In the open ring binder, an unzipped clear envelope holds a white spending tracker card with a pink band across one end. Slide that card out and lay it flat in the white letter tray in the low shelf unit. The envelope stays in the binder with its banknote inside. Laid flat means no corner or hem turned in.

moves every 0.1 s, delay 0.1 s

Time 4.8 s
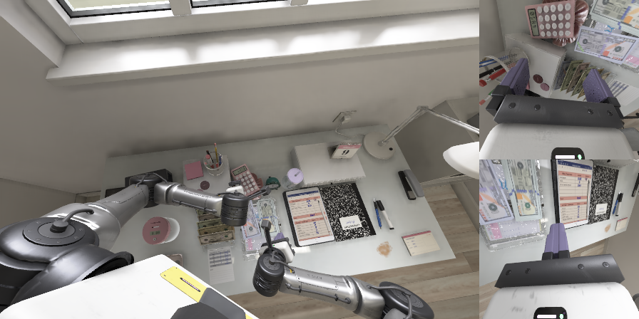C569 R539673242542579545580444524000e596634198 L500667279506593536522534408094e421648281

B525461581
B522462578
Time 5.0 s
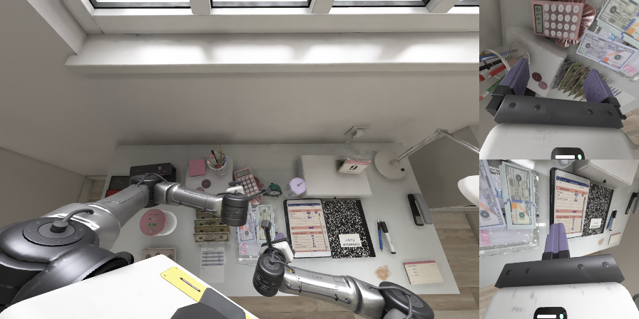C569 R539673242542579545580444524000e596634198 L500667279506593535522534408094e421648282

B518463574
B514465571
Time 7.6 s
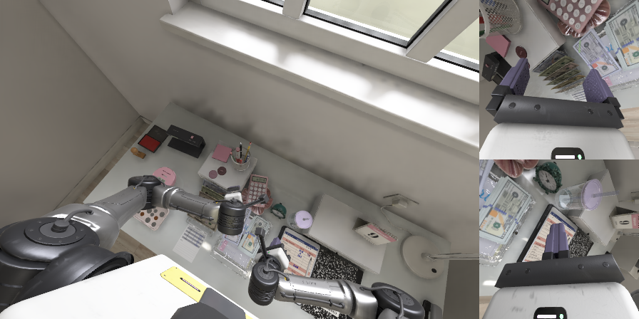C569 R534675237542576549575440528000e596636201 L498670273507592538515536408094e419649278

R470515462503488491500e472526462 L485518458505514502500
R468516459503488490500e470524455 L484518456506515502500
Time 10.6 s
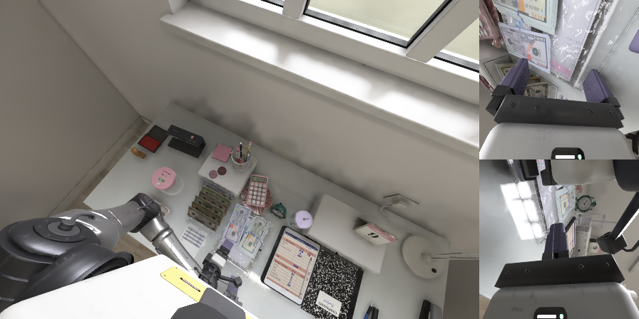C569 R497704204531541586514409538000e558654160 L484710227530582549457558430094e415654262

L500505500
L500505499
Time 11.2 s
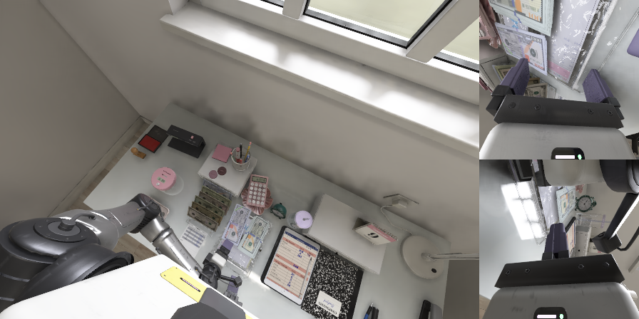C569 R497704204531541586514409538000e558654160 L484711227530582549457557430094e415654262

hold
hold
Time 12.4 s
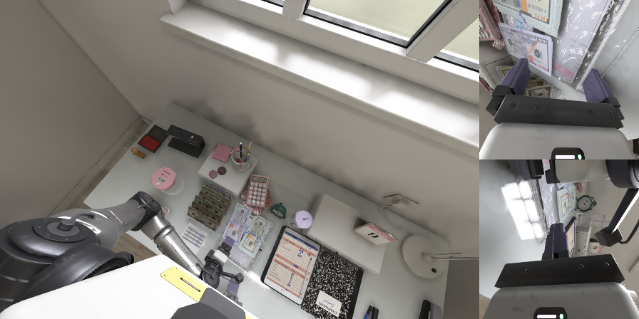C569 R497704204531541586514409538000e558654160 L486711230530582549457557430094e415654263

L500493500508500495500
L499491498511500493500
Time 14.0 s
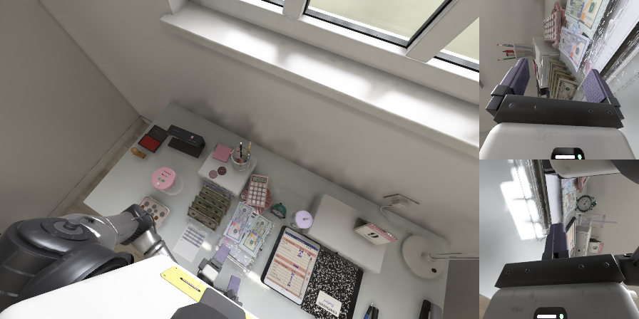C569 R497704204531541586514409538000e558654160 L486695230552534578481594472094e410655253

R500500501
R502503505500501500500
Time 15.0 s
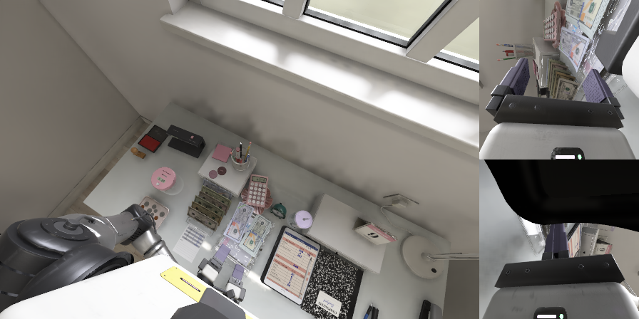C569 R501709214535549580520413545000e559655163 L486695230552534578481594472094e410655253

R501500502 L500503500500501500500
L499509500500503500500
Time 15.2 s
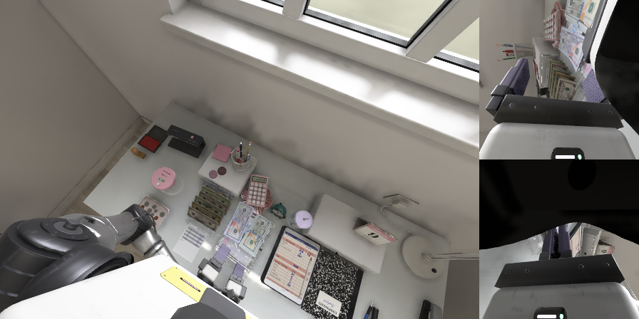C569 R502709215534552578521415548008e561655164 L486695230552534578481594472094e410655253

R500500500499500500500 L498515500500504500500
L498517500500503500500
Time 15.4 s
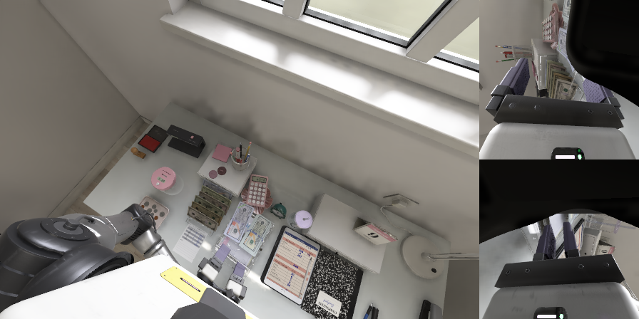C569 R502709214534553578521415548017e561655164 L486698230554534576480594472094e410655253

L500515500
L503510502
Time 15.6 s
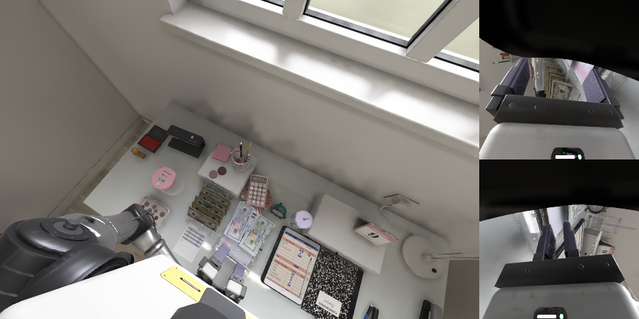C569 R502709215534553578521415549017e561655164 L485701230556534576479594473094e410655253

L504505505
L505502508
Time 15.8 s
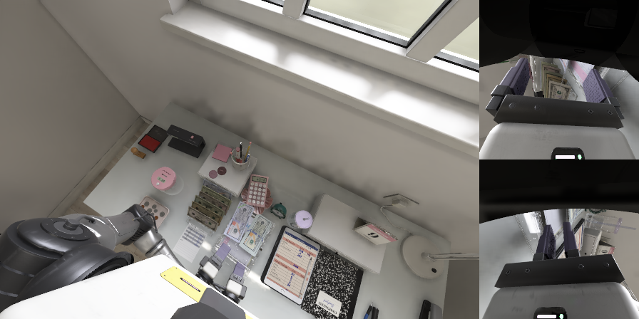C569 R502709215534553578521415549017e561655164 L486703231556534576479594473094e411655253

R500500500 L505501508
L504498505
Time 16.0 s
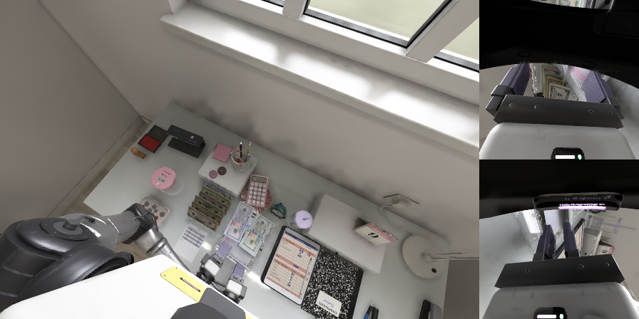C569 R502709215534553578521415549017e561655164 L487703232556534576479594472094e412655254

L502496502
L501493501
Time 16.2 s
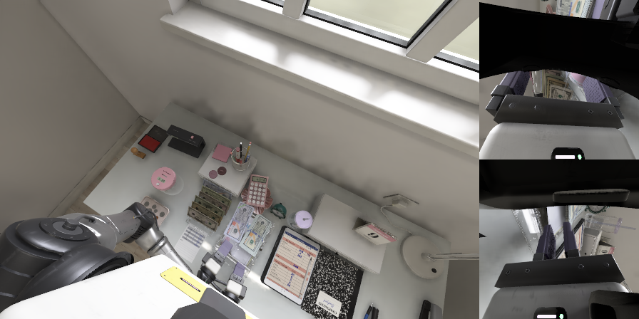C569 R502709214534553578521415549017e561655164 L488703233556534575479594472094e412655254

L501490502
L501489502
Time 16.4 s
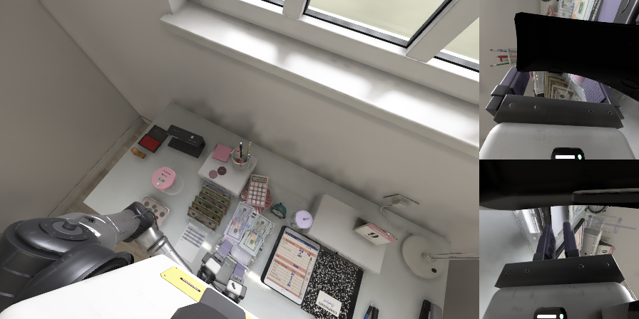C569 R502709214534553578521415549017e561655164 L488701234556535575479594472094e411655255

L501489502e500499506
L501490502
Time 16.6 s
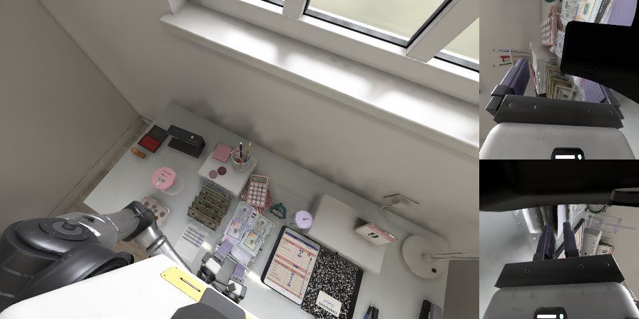C569 R502709214534553578521415549017e561655164 L488699234556535575479594472094e411655256

L501492502
L501496501
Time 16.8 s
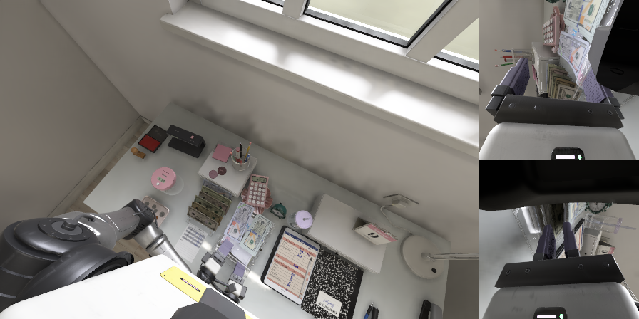C569 R502709214534553578521415549017e561655164 L489697234556535575479594472094e411654257

hold
hold
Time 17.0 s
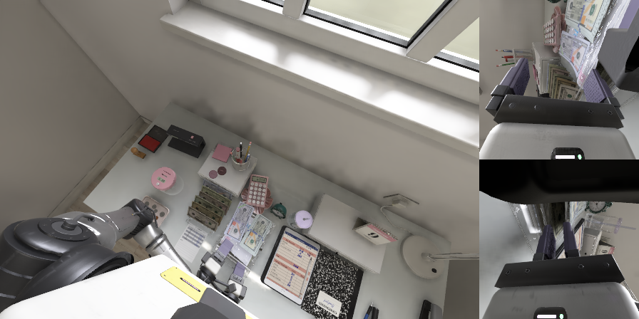C569 R502709214534553578521415549017e561655164 L489696235556535575479594472094e411654257

hold
hold
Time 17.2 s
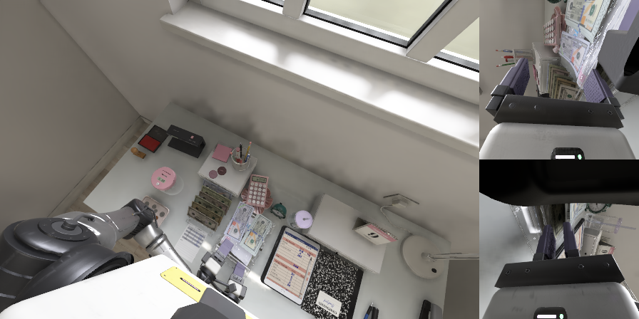C569 R502709214534553578521415549017e561655164 L489696235556535575479594472094e411654257

hold
hold
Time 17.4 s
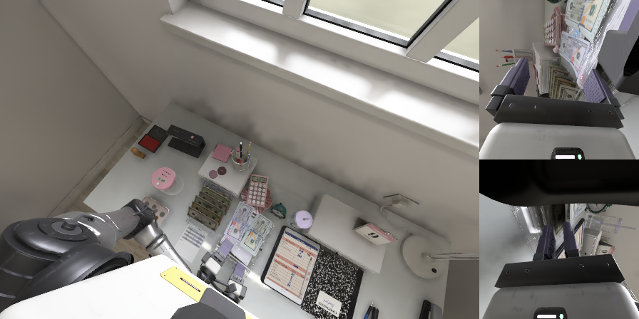C569 R502709214534553578521415549017e561655164 L489696235556534575479594472094e411654257

hold
hold
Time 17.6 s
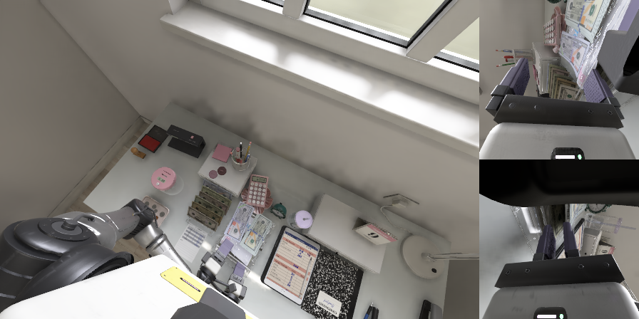C569 R502709214534553578521415549017e561655164 L489696234556534575479594472094e411654257

hold
hold
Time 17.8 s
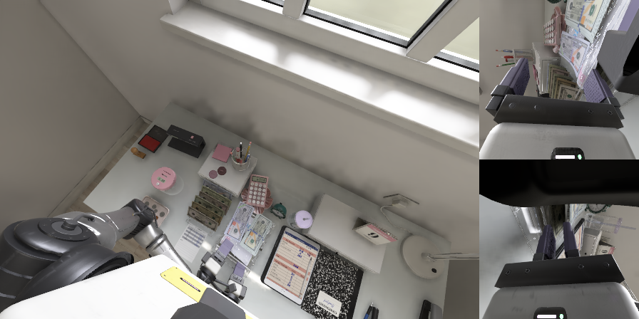C569 R502709214534553578521415549017e561655164 L489696234556534575479594472094e411654257

hold
hold
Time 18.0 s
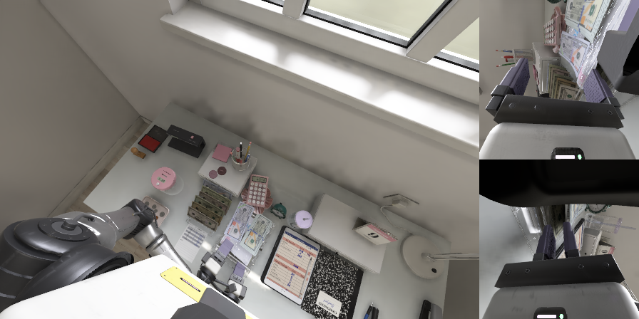C569 R502709214534553578521415549017e561655164 L489696234556535575479594472094e411654257

hold
hold
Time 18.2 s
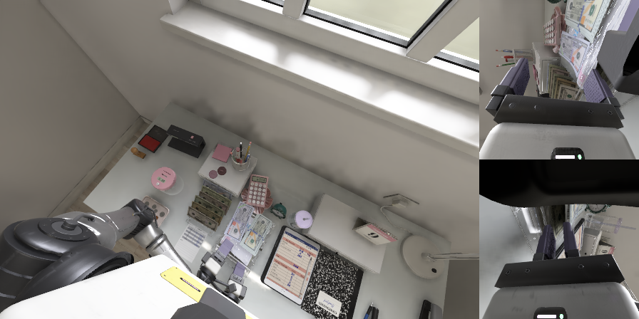C569 R502709214534553578521415549017e561655164 L489696234556535575479594472094e411654257

hold
hold
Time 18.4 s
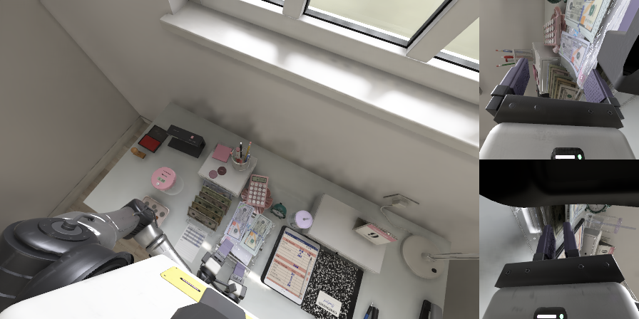C569 R502709214534553578521415549017e561655164 L489696234556535575479594472094e411654257

hold
R502499503507500497500
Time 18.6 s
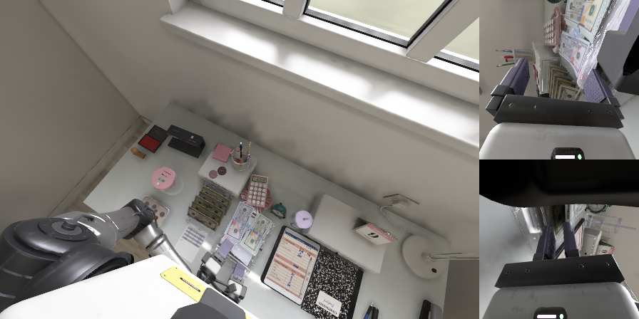C569 R502709214534553578521415549017e561655164 L489696234556535575479594472094e411654257

R505498506513500494500e496502507
R506498508513500495500
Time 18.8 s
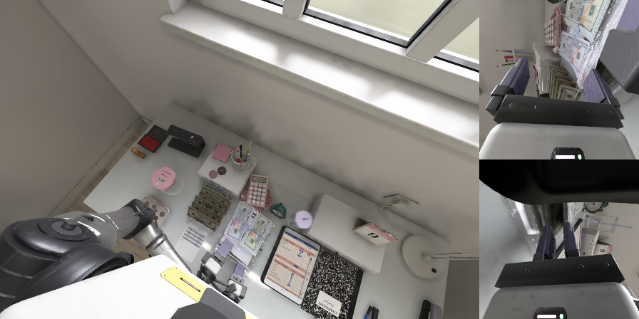C569 R502709215535547581518412543017e560655164 L489696234556535575479594472094e411654257

R505499509509500496500
R505501508 L500499499501500499500
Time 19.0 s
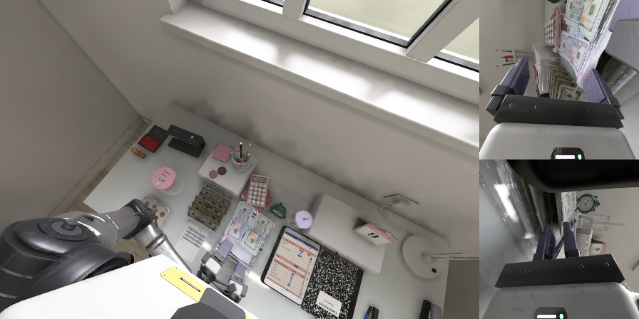C569 R504708217537538585516408535017e560655166 L489696235556534575479594472094e411654257

R505502506 L498499498502500499500
R504502504 L496497495503500498500
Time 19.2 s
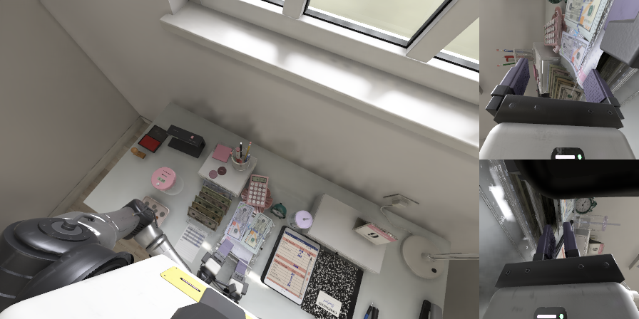C569 R505709219537536585514407533017e559656167 L489696234556533576480594473094e411654257

R502502502499500501500 L495496493503500497500
L496497494
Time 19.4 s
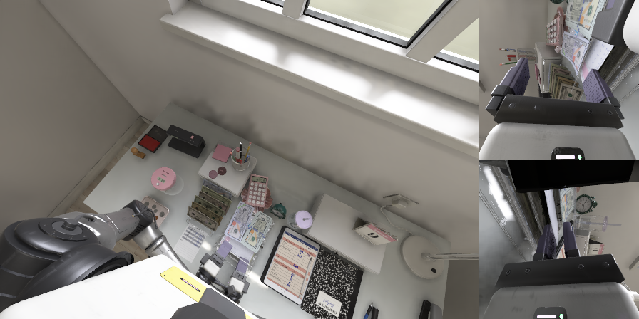C569 R505709219537536585514407533017e560655167 L488695233557531576482595475094e411654256

hold
hold
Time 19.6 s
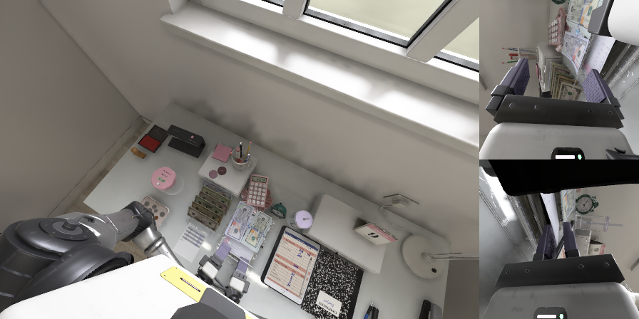C569 R505709219537537585515407534017e560655167 L487695232557529577483596476094e410654255

R500500500500500500492 L500500500
R499500500500500500492
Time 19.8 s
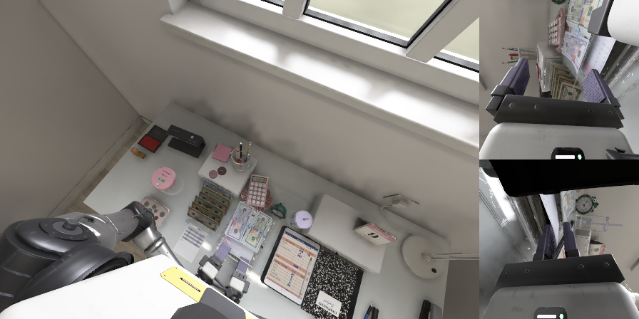C569 R505709219537537585515407534017e560655167 L487695232557529577483596476094e410654255

R499500500500500500492
hold
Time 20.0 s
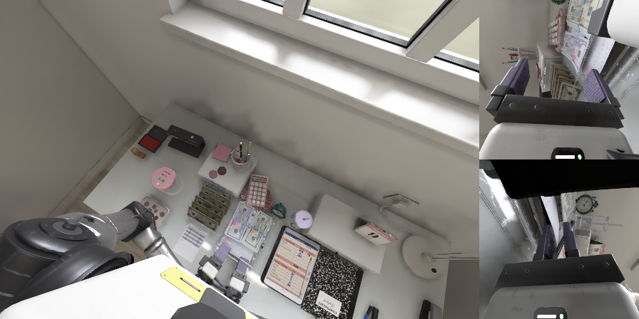C569 R505709219537537585515407534016e560655167 L487695232557529577483596476094e410654255

R501500500500500500489
hold
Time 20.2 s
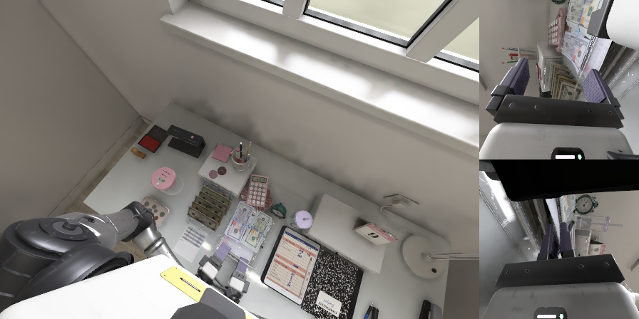C569 R505709219537537585515407534004e560655167 L487695232557529577483596476094e410654255

hold
hold
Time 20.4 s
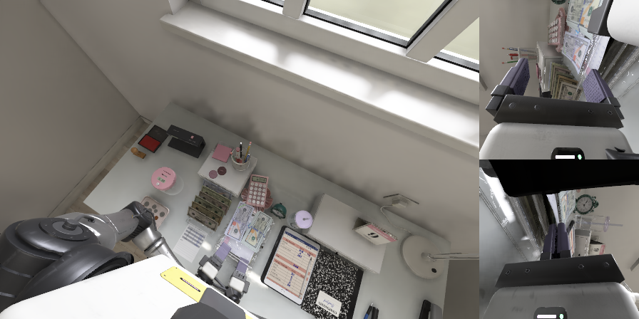C569 R505709219537537585515407534002e560655167 L487695232557529577483596476094e410654255

hold
hold
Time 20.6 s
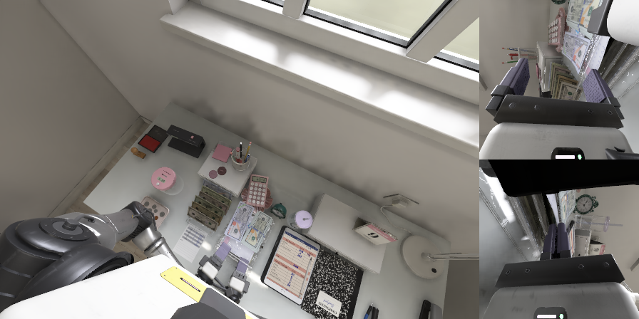C569 R505709219537537585515407534002e560655167 L487695232557529577483596476094e410654255

R499499499
R497498496
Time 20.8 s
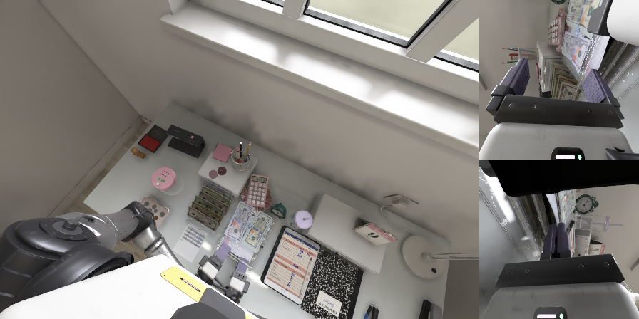C569 R505709219537537585515407534002e560655167 L487695232557529577483596476094e410654255

R494497492
R492496488
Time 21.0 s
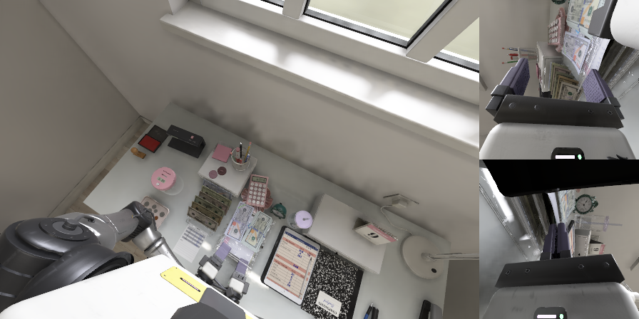C569 R505709218537537585515407534002e560655167 L487695232557529577483596476094e410654255

R490495485501500499500
R488494483
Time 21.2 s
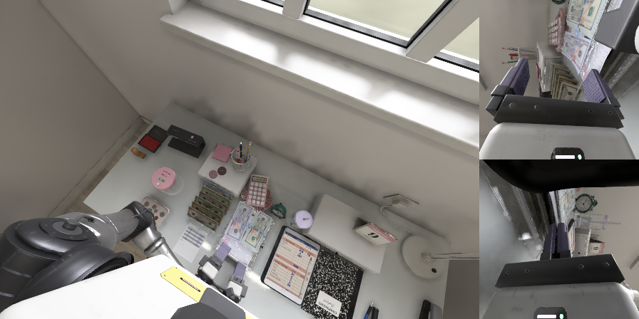C569 R503708216537537585515407534002e559655165 L487695232557529577483596476094e410654255

R487494481501500499500
R486493480502500500500e490500493
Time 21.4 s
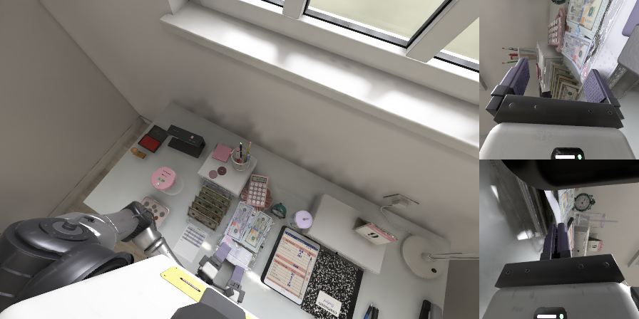C569 R500706212537536585514407533002e557655163 L487695232557530577483596476094e410654255

R486493478e488499489
R485493477e486497478
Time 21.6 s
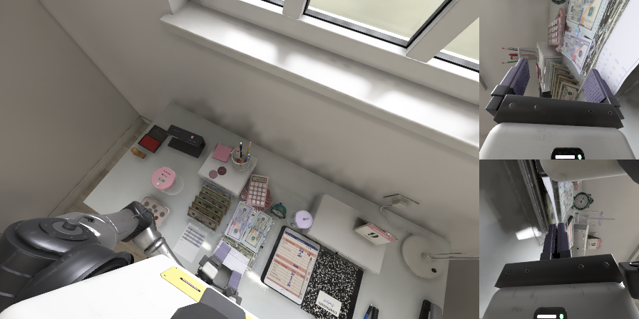C569 R497705207537535586514406532002e555655161 L487695232557530577483596476094e410654255

R485493474e486496476
R489491472500501500500e489494475
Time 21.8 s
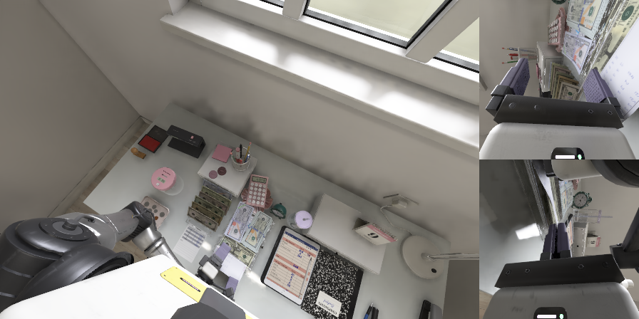C569 R494704202537535586514406532002e552655157 L487695232557529577483596476094e410654255

R503488476499503500500e499490472 L500502500500500501500
R519486479498505501500e511486468 L499505499498501502500
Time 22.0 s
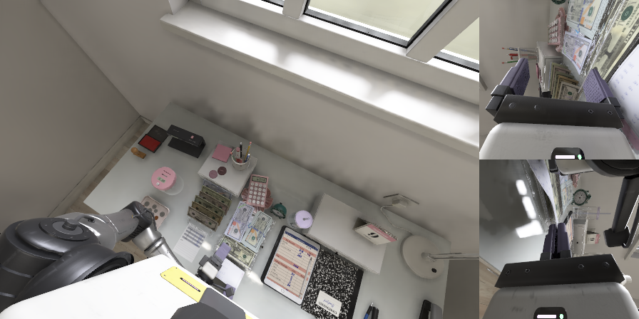C569 R492701196538535585515406532002e550654152 L487695232557530577483596476094e410654255

R533484483498507501500e522483470 L499509497496501503500
R539482487498507501500 L498512496494501505500
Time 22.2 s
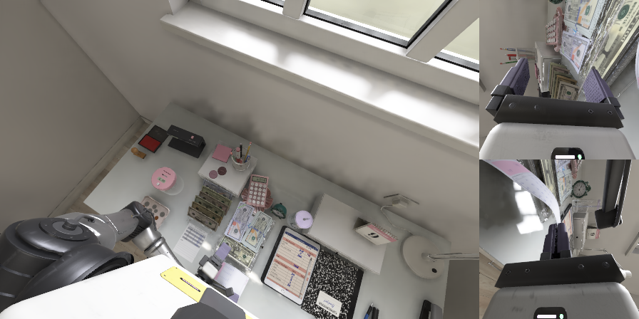C569 R497698192542537583517407533002e552651145 L487696232557532576481595474094e410654255

R541480495499506500500 L497514495491501506500
R541477502500504500500 L497514495490501507500
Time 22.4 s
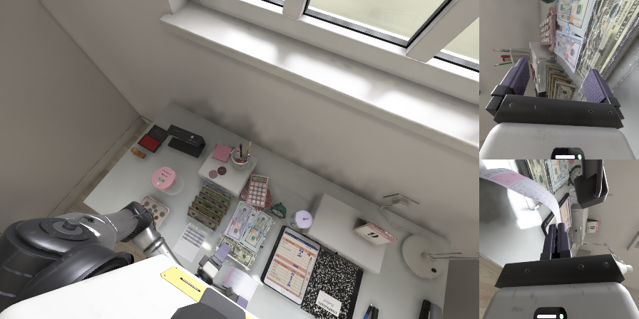C569 R506694190545539580519408534002e558647140 L486699231556538573477592470094e410654255

R539476507501503499500 L494508494491501507500
R537478508501502499500 L491500492493501506500
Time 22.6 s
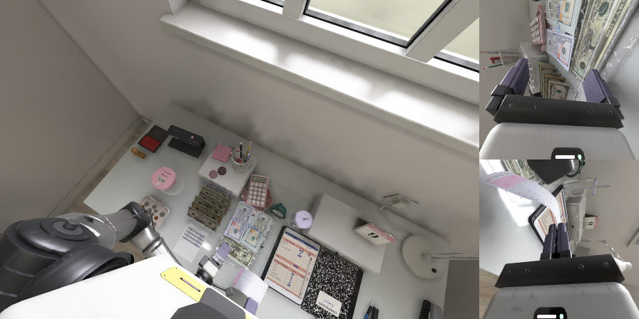C569 R515689191547539579520408533002e566643138 L485702229554546570472589463094e409654255

R529483507 L485487495495502505500e487494508
R518488505501501500500 L481474500497503503500e482491514
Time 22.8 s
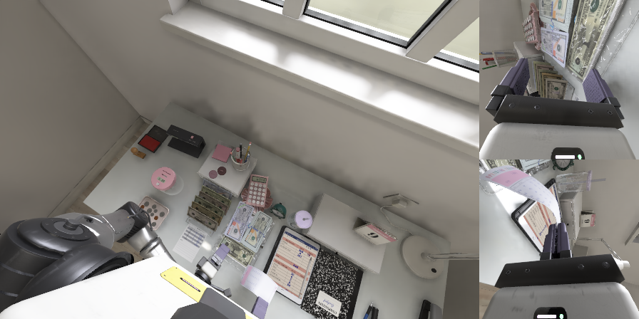C569 R522685193549538579520408533002e573640137 L483701228553552567468585459094e407654255

R508494503 L478465506498502501500e477487517
L476462510499501501500e475485517
